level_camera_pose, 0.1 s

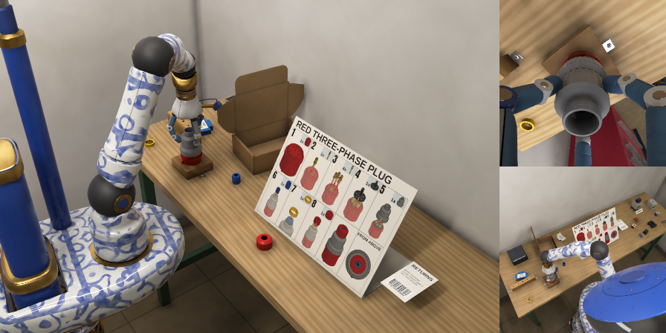R -199 1007 1515, 0 100 0, -50 0 -86, 49, tips 0 -33 146, 28 16 146, -29 17 146. Base. Camera 1980, -1 59 80, 100 2 0
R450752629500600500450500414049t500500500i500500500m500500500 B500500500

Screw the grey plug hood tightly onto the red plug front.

R450752628500600500415500447035t500516495i481490492m519487492
